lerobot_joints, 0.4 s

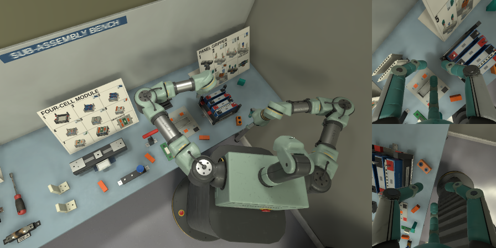R joints 94 33 -100 132 -133 97 53, 396 -103 171, 18 6 -98, -93 -30 -19, 52, tips 0 -34 147, 29 17 146, -29 17 146. L joints 88 46 -86 115 -144 101 -32, 546 207 222, 42 -1 -91, 29 -95 15, 34, tips 0 25 146, 22 -13 147, -21 -13 147. Torso joints 452. Base. Camera -121 347 1218, 41 -7 -91, 6 -99 10
{"right_j1.pos": 93.9, "right_j2.pos": 33.4, "right_j3.pos": -99.8, "right_j4.pos": 132.4, "right_j5.pos": -133.5, "right_j6.pos": 96.8, "right_j7.pos": 53.4, "right_grip.pos": 36, "right_thumb_x.pos": 0.0, "right_thumb_y.pos": -33.8, "right_thumb_z.pos": 146.6, "right_index_x.pos": 29.4, "right_index_y.pos": 17.3, "right_index_z.pos": 146.5, "right_middle_x.pos": -29.2, "right_middle_y.pos": 17.1, "right_middle_z.pos": 146.1, "left_j1.pos": 88.3, "left_j2.pos": 46.1, "left_j3.pos": -85.5, "left_j4.pos": 115.5, "left_j5.pos": -144.1, "left_j6.pos": 100.8, "left_j7.pos": -32.5, "left_grip.pos": 24, "left_thumb_x.pos": 0.0, "left_thumb_y.pos": 25.5, "left_thumb_z.pos": 146.5, "left_index_x.pos": 21.7, "left_index_y.pos": -12.6, "left_index_z.pos": 146.6, "left_middle_x.pos": -21.5, "left_middle_y.pos": -13.1, "left_middle_z.pos": 147.1, "t1.pos": 452.3, "forward.pos": 0.0, "left.pos": 0.0, "turn_left.pos": 0.0}

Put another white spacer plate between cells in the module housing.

{"right_j1.pos": 93.9, "right_j2.pos": 33.4, "right_j3.pos": -99.8, "right_j4.pos": 132.5, "right_j5.pos": -133.5, "right_j6.pos": 96.9, "right_j7.pos": 53.4, "right_grip.pos": 36, "right_thumb_x.pos": 0.0, "right_thumb_y.pos": -33.6, "right_thumb_z.pos": 146.4, "right_index_x.pos": 29.0, "right_index_y.pos": 17.3, "right_index_z.pos": 145.9, "right_middle_x.pos": -29.4, "right_middle_y.pos": 17.4, "right_middle_z.pos": 146.2, "left_j1.pos": 82.5, "left_j2.pos": 53.2, "left_j3.pos": -77.9, "left_j4.pos": 111.6, "left_j5.pos": -147.5, "left_j6.pos": 104.2, "left_j7.pos": -5.4, "left_grip.pos": 24, "left_thumb_x.pos": 0.0, "left_thumb_y.pos": 25.3, "left_thumb_z.pos": 146.4, "left_index_x.pos": 21.6, "left_index_y.pos": -12.5, "left_index_z.pos": 146.3, "left_middle_x.pos": -21.3, "left_middle_y.pos": -13.1, "left_middle_z.pos": 147.1, "t1.pos": 452.3, "forward.pos": 0.0, "left.pos": 0.0, "turn_left.pos": 0.0}
